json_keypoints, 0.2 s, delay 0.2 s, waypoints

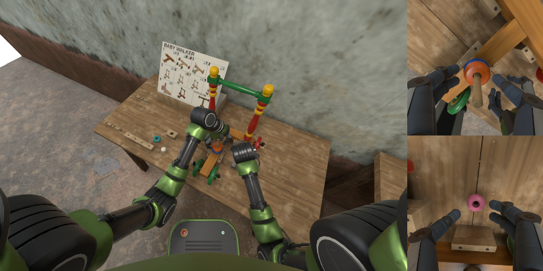R 448 -168 56, -1 1 -100, -96 29 1, 47, tips 0 -33 145, 12 31 147, -12 31 146. L 499 -65 143, 2 2 -100, 19 -98 -2, 55, tips 0 38 145, 12 -34 147, -12 -34 147. Base. Head 0 57. Camera 102 -1 841, 54 0 -84, 0 -100 0
{"right": {"points": [448.8, -169.2, 176.0, 480.1, -177.9, 55.7, 416.0, -158.2, 56.3], "thumb": [0.0, -33.0, 145.2], "index": [11.5, 31.3, 146.7], "middle": [-11.5, 31.0, 146.4]}, "left": {"points": [496.9, -67.4, 263.2, 506.3, -101.6, 142.6, 491.9, -28.0, 143.9], "thumb": [0.0, 38.3, 145.0], "index": [11.5, -33.9, 146.8], "middle": [-11.5, -33.7, 146.6]}, "base": [0.0, 0.0, 0.000], "head": [-0.001, 1.002]}

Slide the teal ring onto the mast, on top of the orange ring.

{"right": {"points": [451.1, -168.1, 172.8, 480.9, -177.2, 52.3, 417.4, -156.7, 53.5], "thumb": [0.0, -33.0, 145.7], "index": [11.5, 31.3, 146.8], "middle": [-11.5, 31.4, 146.5]}, "left": {"points": [544.1, -10.6, 272.2, 553.7, -46.1, 151.6, 538.6, 30.2, 153.0], "thumb": [0.0, 37.5, 145.0], "index": [11.5, -36.7, 146.8], "middle": [-11.5, -35.9, 146.6]}, "base": [-0.6, 0.3, 0.000]}
